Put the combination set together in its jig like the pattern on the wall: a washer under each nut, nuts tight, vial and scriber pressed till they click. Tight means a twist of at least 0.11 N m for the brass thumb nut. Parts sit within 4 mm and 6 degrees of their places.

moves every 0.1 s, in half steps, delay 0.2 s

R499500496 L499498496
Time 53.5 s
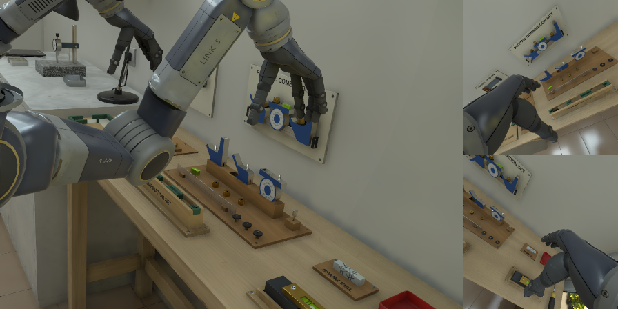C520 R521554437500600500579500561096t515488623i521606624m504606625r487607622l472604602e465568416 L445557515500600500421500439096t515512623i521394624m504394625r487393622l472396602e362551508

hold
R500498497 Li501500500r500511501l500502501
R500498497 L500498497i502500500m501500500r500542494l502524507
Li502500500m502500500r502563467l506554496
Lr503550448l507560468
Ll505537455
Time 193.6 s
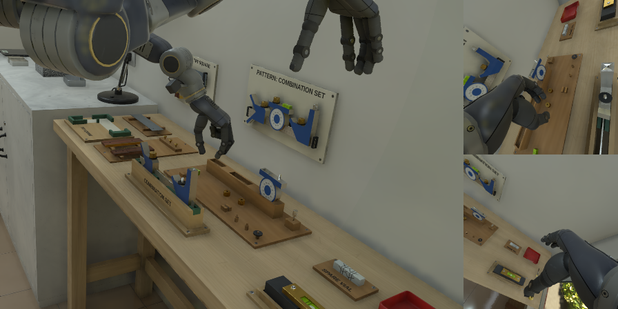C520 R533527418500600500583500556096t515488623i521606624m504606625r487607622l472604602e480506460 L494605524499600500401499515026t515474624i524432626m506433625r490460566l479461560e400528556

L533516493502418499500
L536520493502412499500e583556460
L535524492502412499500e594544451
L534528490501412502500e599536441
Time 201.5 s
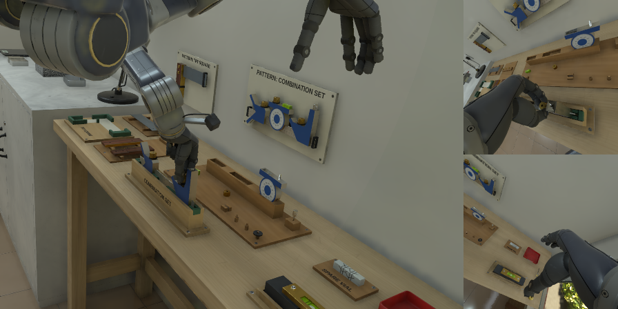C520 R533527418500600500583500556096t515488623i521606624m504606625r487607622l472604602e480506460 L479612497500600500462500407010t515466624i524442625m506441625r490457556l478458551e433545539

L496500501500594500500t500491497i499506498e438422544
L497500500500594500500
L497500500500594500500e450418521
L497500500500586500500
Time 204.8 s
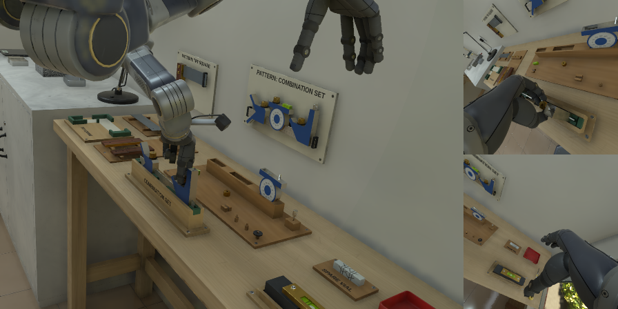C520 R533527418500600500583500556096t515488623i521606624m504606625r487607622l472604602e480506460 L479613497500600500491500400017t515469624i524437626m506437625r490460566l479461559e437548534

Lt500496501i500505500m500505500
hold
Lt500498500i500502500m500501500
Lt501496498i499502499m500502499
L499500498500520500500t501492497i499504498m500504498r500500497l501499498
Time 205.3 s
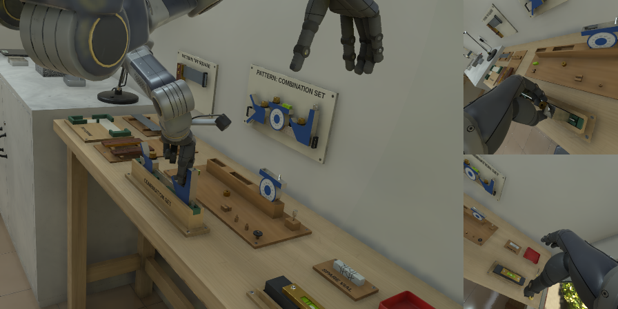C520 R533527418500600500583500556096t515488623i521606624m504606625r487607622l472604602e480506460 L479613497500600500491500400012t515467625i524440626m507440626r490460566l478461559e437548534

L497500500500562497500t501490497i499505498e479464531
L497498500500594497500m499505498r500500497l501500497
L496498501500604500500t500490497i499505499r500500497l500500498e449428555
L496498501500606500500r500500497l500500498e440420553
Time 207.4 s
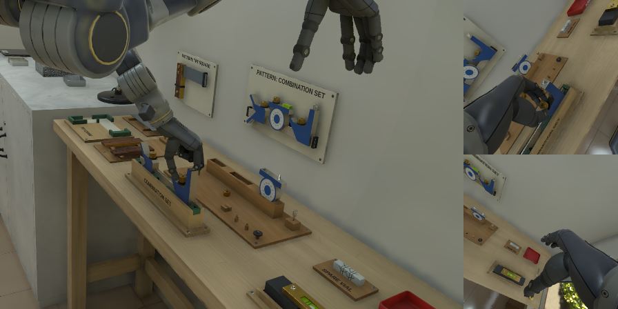C520 R533527418500600500583500556096t515488623i521606624m504606625r487607622l472604602e480506460 L479613498500600499402500480014t515468624i524438625m506439625r490458557l478458551e415525552

L499500496501394502500r500501504l501502503e568580441
L499500496501394502500l501502503
L497500497501398502500r500501504l500501504e557546440
L497500497501430502500e543512461
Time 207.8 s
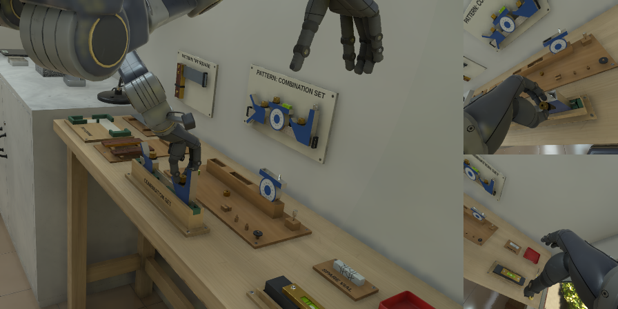C520 R533527418500600500583500556096t515488623i521606624m504606625r487607622l472604602e480506460 L479613497501600499444500417017t515469624i524437625m506438625r490459559l478459553e428544542

Lt500501500l500500503
L499498498500496500500r500500502
Lm501499500r500500502
L497500500r500500502l500500501
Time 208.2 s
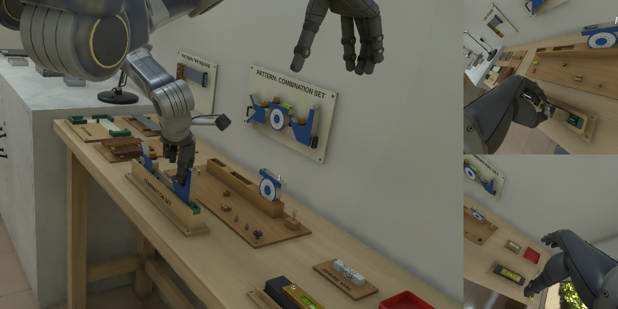C520 R533527418500600500583500556096t515488623i521606624m504606625r487607622l472604602e480506460 L479613497500600500492500400017t515469624i524437625m506437625r490460563l478460557e437550534

Lr500500502
Lt501495500i500505500m500505500l501501501
Lm500505500
hold
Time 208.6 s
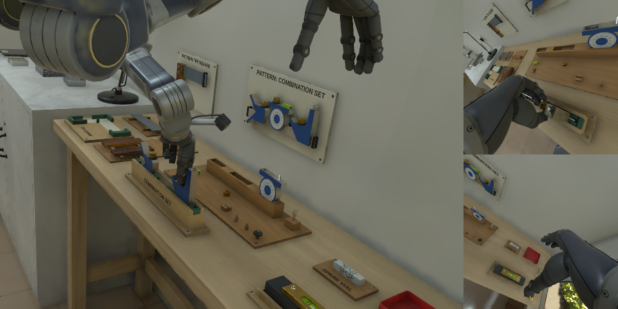C520 R533527418500600500583500556096t515488623i521606624m504606625r487607622l472604602e480506460 L479613497500600500492500400018t514470624i524437625m507436625r490460565l478460559e437550534

Lt500498499i499501499m500500499
Lt501493498i499503499m499502499r500499498l500499498
Lt501491497i499503498m499503498r500500497l500500497
L499498498502516499500t500496498i499502499m500501499l501500497
L500498500502556499500t500495498i499503499r500500497l501500498e481464531
L498498501500592500500m500501500r500500497l501499498e464438551
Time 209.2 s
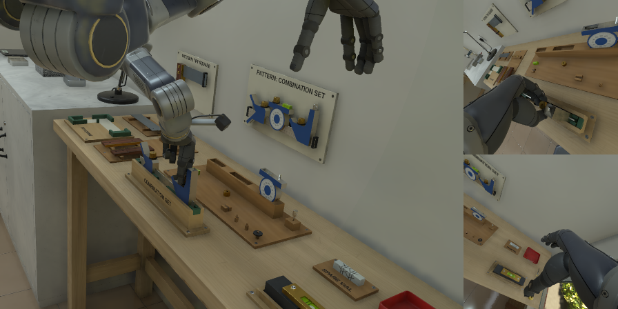C520 R533527418500600500583500556096t515488623i521606624m504606625r487607622l472604602e480506460 L479613497500600500492500400011t515466624i524440625m506441625r490460564l479461558e437550534

L496498501500606500500t500495499l500500498e449426558
L496498501500606500500r499500497l500500498
L497498500500606500500t500493498i500505498m500502499l500500498e431420549
L497498500500606500500t500492498r500499497l500499498e435410541
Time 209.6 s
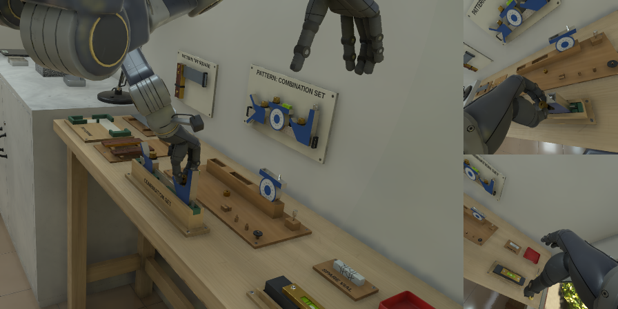C520 R533527418500600500583500556096t515488623i521606624m504606625r487607622l472604602e480505460 L479613497500600500438500422011t515466623i523440625m506441625r491460561l479460555e430539543

L497498500500606500500m500503499r500499498
L497496500499590498500t500491498i499505499l500499499e453430515
L498496501499550498500r500499499l500499499
Li498507499m500504499
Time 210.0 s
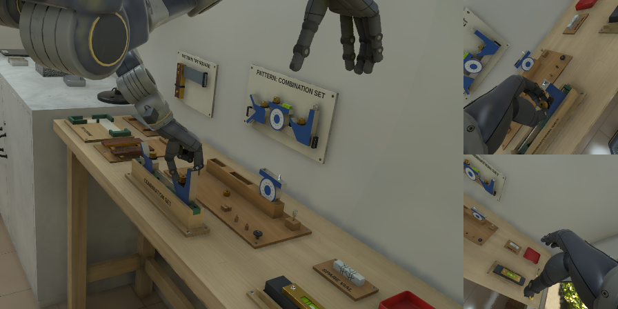C520 R533527418500600500583500556096t515488623i521606624m504606625r487607622l472604602e480505460 L479613497500600501401500490010t515465624i524440625m506441624r490460558l479460552e416521551

Lt499494498r500499499l500499499
L500498497i499507498m500503499r499499499
Lt500496499i500504499m500502499r500499500
L499500498500494500500t500499500i500500499m500500499r500500501
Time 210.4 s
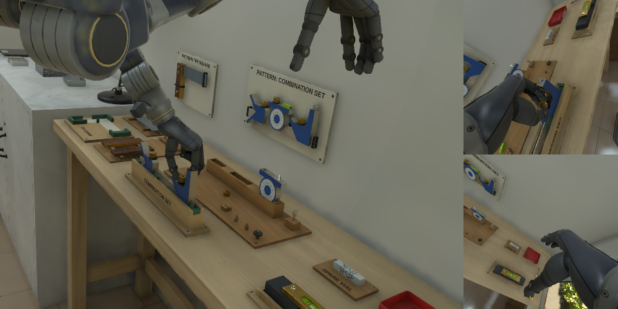C520 R533527418500600500583500556096t515488623i521606624m504606625r487607622l472604602e480505460 L479613498500600500401500512009t515465624i524440626m506441625r490459557l478459551e414516552

L499500498500478500500t501500500i500498500m500498500l500501501
L499500498500442500500t501502500i500496500m500497500r500501500
L500498497500412500500m500497500e526594491
L500498497500400500500m500498500
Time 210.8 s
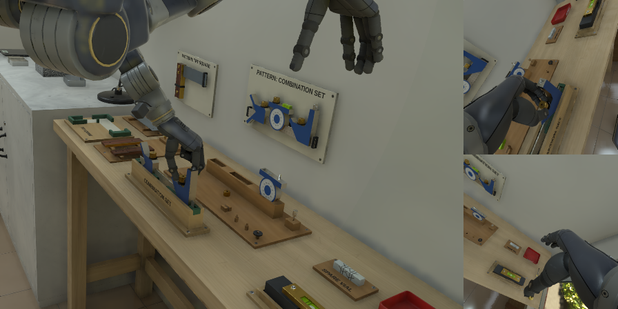C520 R533527418500600500583500556096t515488623i521606624m504606625r487607622l472604602e480505460 L479613498500600500400500504012t515466624i524439625m506440625r490458557l478458551e413519552

L499498496500396500500e568588457
L499500496500394500500
L500500497500394500500r500500501l501500501e566578435
L497500497501394502500r500500502e563558435
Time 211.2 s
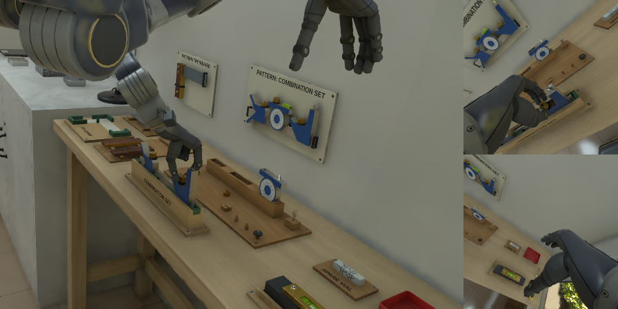C520 R533527418500600500583500556096t515488623i521606624m504606625r487607622l472604602e480506460 L479613497500600499421500438016t515468624i524436626m506437625r490459557l478459552e422539548

L497500497501408502500e561520445
L499500498501448502500
Lt500501500r500500502l500501502e515492490
L499498498500498500500r500502503l500501504
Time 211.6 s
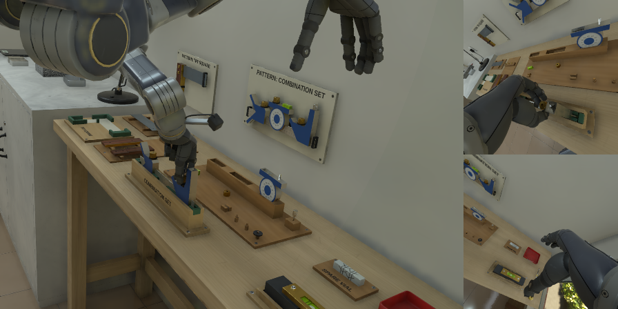C520 R533527418500600500583500556096t515488623i521606624m504606625r487607622l472604602e480506460 L479613497500600499485499401017t516468624i524436626m506437625r490459559l479459553e435550535

L499498498r500502503l500501504
Lr500501503l500501504
Lt500495500i499506500m500504501r500499504l501501503
hold
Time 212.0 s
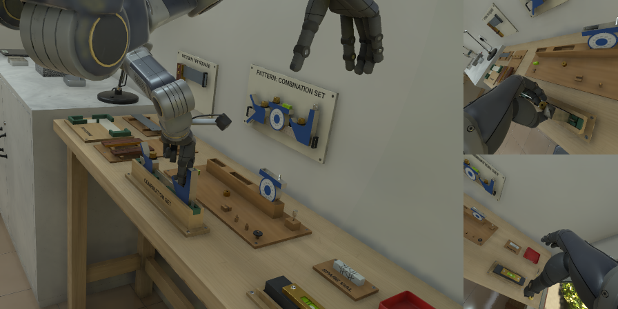C520 R533527418500600500583500556096t515488623i521606624m504606625r487607622l472604602e480505460 L479613497500600500492500400017t515469624i524436626m506437625r490461562l478460556e437550534

Lt500499500i500502500m501500500
Lt500495499i500502499m500501499
Lt501491497i499504498m500503498r500500497l500500498
Lt501489497i499505498m500505498
L497498500500514500500t501489497i499506498m500506498l501500497
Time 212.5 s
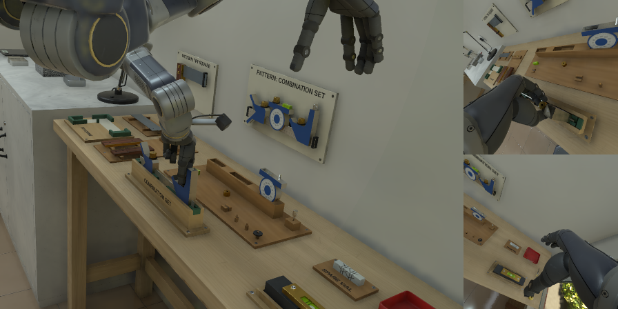C520 R533527418500600500583500556096t515488623i521606624m504606625r487607622l472604602e480505460 L479613497500600500492500400012t515467624i524440626m506439625r491460565l479461559e437550534

L497498500502554499500t500492497m500504498r499500497l501499497
L497498500502590499500t500491497e467442548
L496498501500604500500r500500497l500500498
L496498501500606500500r500499497l500500498e441422554
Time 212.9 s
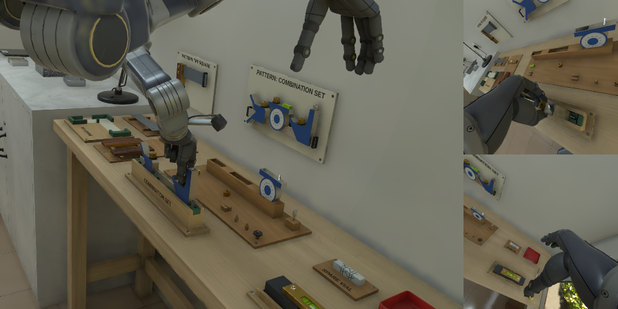C520 R533527418500600500583500556096t515488623i521606624m504606625r487607622l472604602e480505460 L479613497501600500475500403009t516465624i524441625m506441625r490460562l479461556e435547537

L497498500500606500500t500490497m500504499l500500498e434416549
L497498500500606500500r500499498l500499498e432412540
L497498500500606500500r500499498
L497498500500594500500m499505498l500499499e444440520
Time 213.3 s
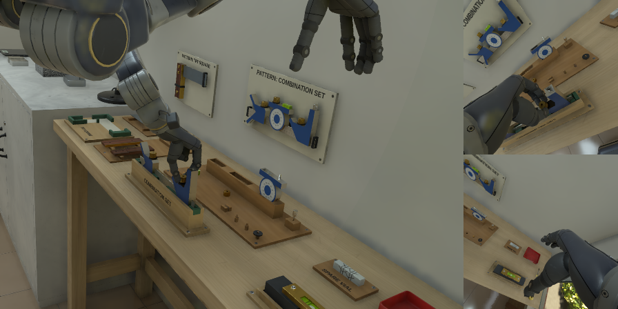C520 R533527418500600500583500556096t515488623i521606624m504606625r487607622l472604602e480505460 L479613497500600500413500450009t516465624i524441625m506441625r490459558l479460553e423531548

L497498500499554498500
L500498500r499499499l500499499
hold
hold
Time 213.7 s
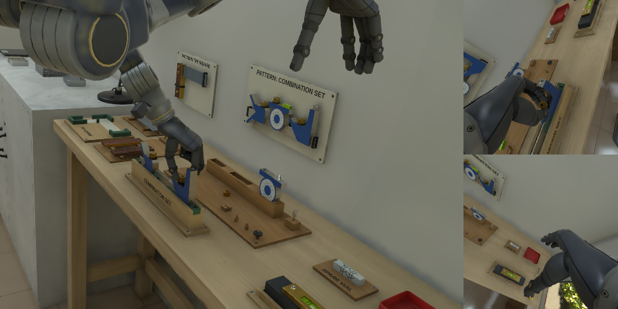C520 R533527418500600500583500556096t515488623i521606624m504606625r487607622l472604602e480505460 L478613497500600501401500511009t516465624i524440625m506441625r490458557l478459552e412518553

hold
L499498498500496500500t500491497m500503498r500499500
L499498498500486500500t500496499i500502499m500501499
L499498498500454500500t500501500i500499500m500499500r500501500
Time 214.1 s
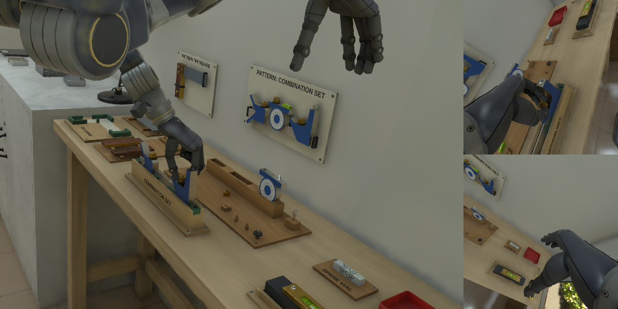C520 R533527418500600500583500556096t515488623i521606624m504606625r487607622l472604602e480505460 L479613497500600500401500511009t516465624i524440625m506441625r490458556l478459551e412518553

L499498498500420500500t500502500i500498500m500499500r500501500e519590492
L499498496500402500500t501503500i500497500m500498500e548596476
L500500497500396500500
L500500497500396500500e570584447
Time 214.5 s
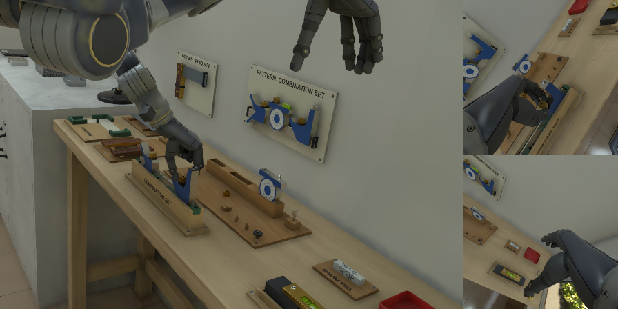C520 R533527418500600500583500556096t515488623i521606624m504606625r487607622l472604602e480506460 L479613497500600499402500478012t515466624i524439625m506440625r490458556l478459551e413529552

L500500497501396502500
L500500497501396502500t499501500m500499500r500502502l501502502e563568432
L497502497501400502500r500502503l501502503e564530439
L496500498501434502500r500500502e547498463
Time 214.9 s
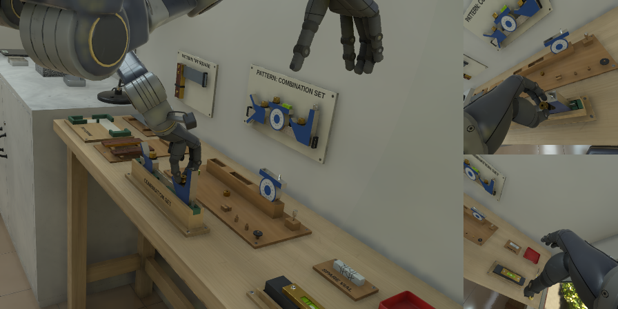C520 R533527418500600500583500556096t515488623i521606624m504606625r487607622l472604602e480506460 L479612497501600499446500416016t516469624i524437625m506438625r490458556l478459551e427548542

Li499500500r500499504
L499498498500496500500r500500504l500500502
Ll500499504
Lt500498500i500503500m501502500r500500505l500500505
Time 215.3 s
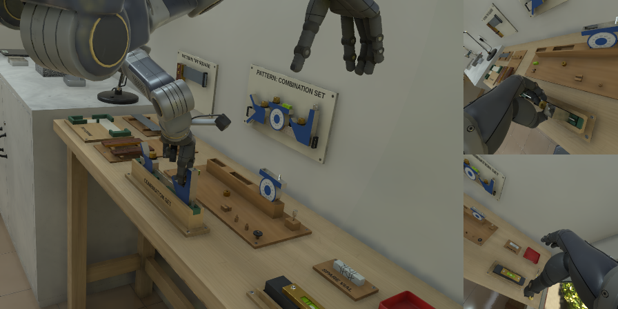C520 R533527418500600500583500556096t515488623i521606624m504606625r487607622l472604602e480506460 L479613497500600500492500400017t515469624i524437625m506437625r490459559l479461554e436552534

Lt500496500i500505500m501504500r500500504
hold
Lt500499500i500501500m500499500
Lt500496499i499502499m499501499r500500498l501500499
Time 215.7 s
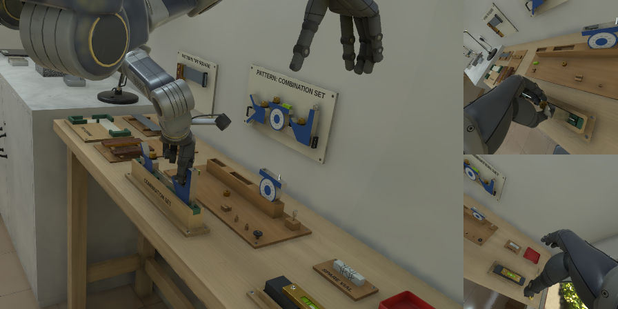C520 R533527418500600500583500556096t515488623i521606624m504606625r487607622l472604602e480505460 L479613497500600500492500400014t515467624i524439626m506439625r490460565l478461559e436552534

Lt501491497i499504498m499503498r500500497l501500497
L497500500500506500500t501493497r500500497
L498500501500540500500t500496499m500502500r500500497l501500497
L498498501502580499500t500495499r500500497e470450545
L497498500502602499500r500500497l500500498e456428560
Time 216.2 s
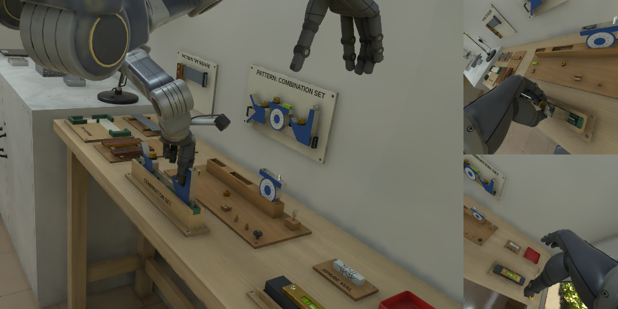C520 R533527418500600500583500556096t515488623i521606624m504606625r487607622l472604602e480505460 L479613497500600500487500401010t516465623i523440625m506441624r490460563l479461557e436551534

L497498500500608500500t500494498m500502499r500500497l500500498
L497498500500606500500t500493498i500504499l500500498e434416555
L497500500500606500500t500492498i500505499m500503499r500499497l500499498
L497500500500606500500t500491498l500499498
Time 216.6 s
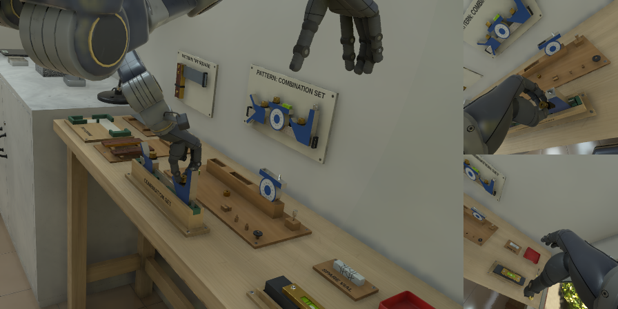C520 R533527418500600500583500556096t515488623i521606624m504606625r487607622l472604602e480506460 L479613497500600500422500437010t515466624i523440625m506441625r490460560l479460554e427539545

L497498500500602500500i499506499e443428522
L497498500499566498500t500491497m500504498r500499499l500499499e462462511
L500498500499524498500i498507498m500505498
hold
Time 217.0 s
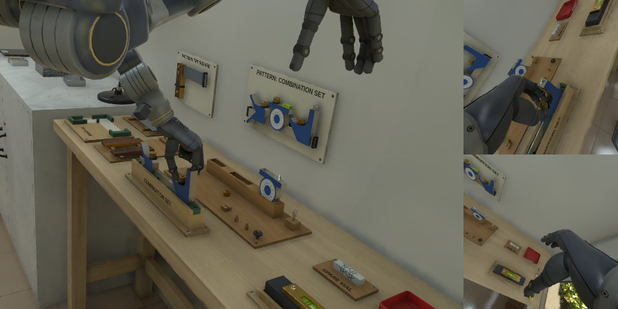C520 R533527418500600500583500556096t515488623i521606624m504606625r487607622l472604602e480505460 L478613498500600501400500507009t515464624i524440626m506441625r490459557l478459552e413521553

Lr499499499
hold
Lt500493498i499505498m500503499
L499498498500496500500t500498500i500501500m500501500r501500500
L499498498500484500500t500501500i500499500m500499500
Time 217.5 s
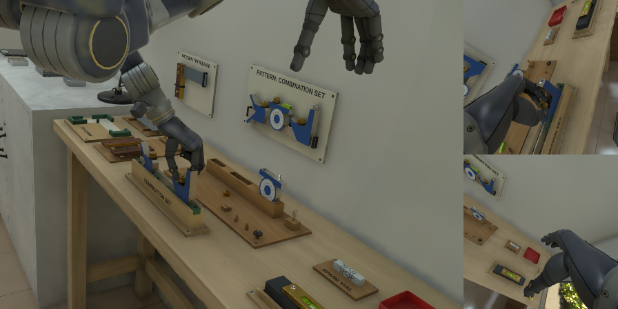C520 R533527418500600500583500556096t515488623i521606624m504606625r487607622l472604602e480506460 L479613498500600500401500512009t515465624i524440626m506441624r490458556l478459551e411520553

L499500498500450500500t500502500i500498500m500498500
L500500497500416500500t500502500i500498500m500498500e524592491
L500500497500400500500m500498500
L500500497500396500500m500499500e567592455
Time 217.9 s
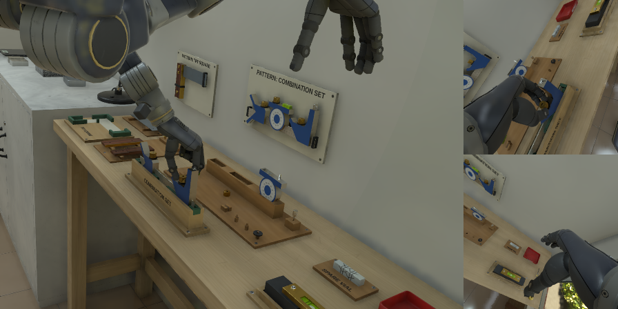C520 R533527418500600500583500556096t515488623i521606624m504606625r487607622l472604602e480506460 L479613498500600500400500494012t515467624i524438626m506440625r491458556l478459551e411526553

L499500496500396500500
L500498497501396502500e569578435
L497500497501394502500e566562432
L497500497501402502500i500499500r499501502l500501501e564524442
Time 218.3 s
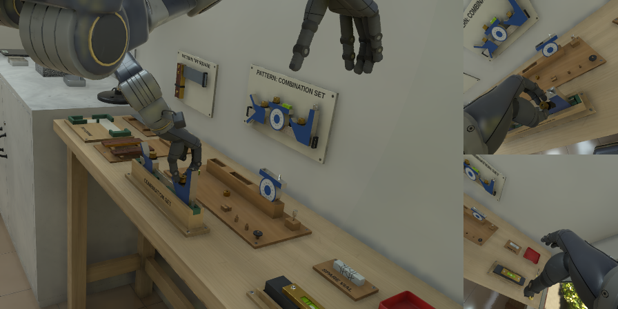C520 R533527418500600500583500556096t515488623i521606624m504606625r487607622l472604602e480505460 L479613497501600499432500427015t515468624i524437626m506438625r491458556l478459551e422547545

L499500496501440502500e544498466
L500498497502478499500l500500501
Lt500501500m500499500r500500503l500500502
Lr500500504l501502503
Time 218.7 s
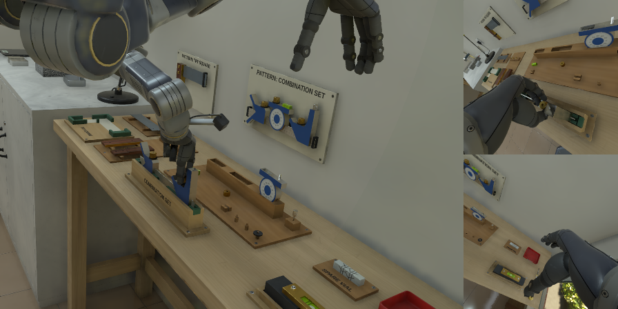C520 R533527418500600500583500556096t515488623i521606624m504606625r487607622l472604602e480505460 L479613497500600500490500400016t515468624i524437626m506438625r490459558l478459552e434554534

Lt500497500i500505499m500504500r500501507l501502507
Lt501496499i500504499m500501500l501501505
L500500500t500498500i500504500m500502500
Lt500498500i499501500
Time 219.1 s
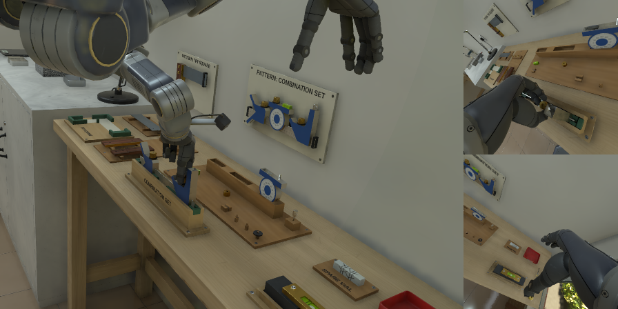C520 R533527418500600500583500556096t515488623i521606624m504606625r487607622l472604602e480505460 L479613497501600500492500400015t515468624i524437626m506438625r490459562l479461556e435554533

Lt501495499i499503499m500502499r500500498l500499499
Lt501495499i499502499r500500497l500500497
L497500500500508500500t501495498i500503499m500502499r500500497e502486506
L497498500500546500500t501494498r500500497l501500498e499446527
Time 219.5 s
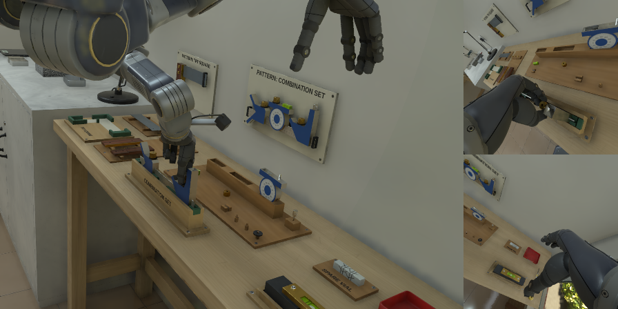C520 R533527418500600500583500556096t515488623i521606624m504606625r487607622l472604602e480505460 L479613497501600500492500400011t515466624i523440625m506440625r490460564l479461558e435554534

L498498501500584500500t501493498i500504499m500503500r500500497l501499498
L497500503500602500500i499504499l501499498
L496498501500606500500t500493498m500503499r500500497l500500498
L496498498500606500500t500491498i499505499l500500498e431420555
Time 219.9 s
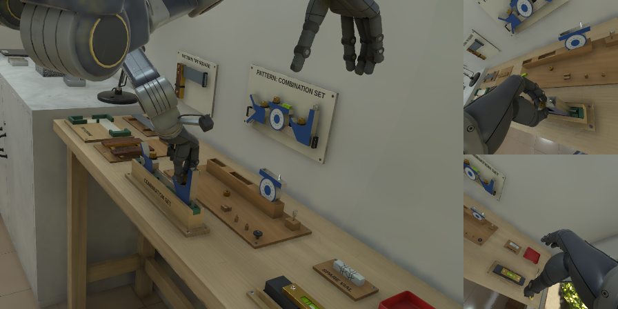C520 R533527418500600500583500556096t515488623i521606624m504606625r487607622l472604602e480506460 L479613497500600500451500413010t515466624i524440625m506441625r490460561l479460555e433545539

L497500500500608500500t500490497m500503498r500499498l500500498
L497500500500608500500t500489497i499506498r500499498l500499498
L497498500500598500500t500490497m500504499e443432522
L498498501499560498500r500499499l500499499
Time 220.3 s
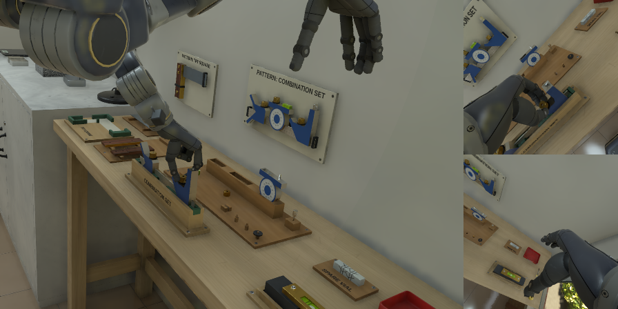C520 R533527418500600500583500556096t515488623i521606624m504606625r487607622l472604602e480506460 L479613497500600500403500475009t515465624i524440626m506441625r490459558l479460553e418529550

L500498500499522498500m500504498l500499499
hold
Lr499499499
hold
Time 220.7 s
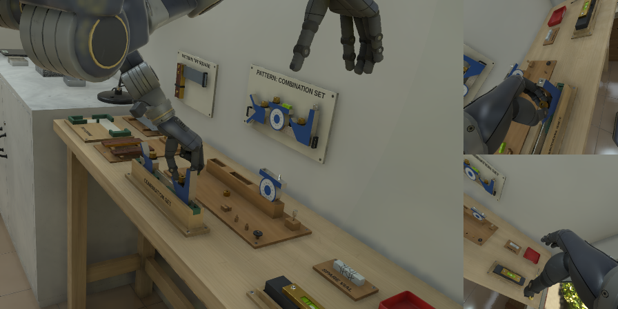C520 R533527418500600500583500556096t515488623i521606624m504606625r487607622l472604602e480506460 L478613498500600500401500512009t515465624i524440626m506441625r490459557l478459551e411519553

L500498500500498500500t500494498i499504499m500503499
L500498500500494500500t500499500i500501500m500501500r501500500
L499500498500480500500t500501500i500499500m500499500r501501501
L497500497500446500500t500502500i500498500m500498500
L497500497500416500500t500502500i500497500m500498500e523600487
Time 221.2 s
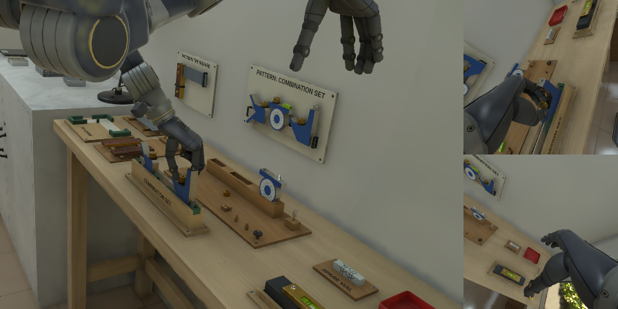C520 R533527418500600500583500556096t515488623i521606624m504606625r487607622l472604602e480506460 L479613498500600500401500510010t515465624i524439626m506441625r490458556l478458551e411520553

L500498497500400500500e553598469
L500498497500396500500
L500500497501396502500t500501500r500500501l500501501e572584443
L500500497501396502500
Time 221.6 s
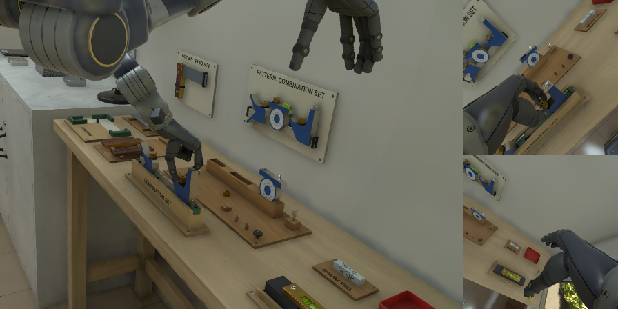C520 R532527418500600500583500556096t515488623i521606624m504606625r487607622l472604602e480505460 L479613498500600499410500457015t515468624i524436626m506438625r491459557l478458551e415538551

L499500496503396500500e565560434
L497502497501404502500e565520444
L499500498501442502500
Lm500499500r500501502l501501502
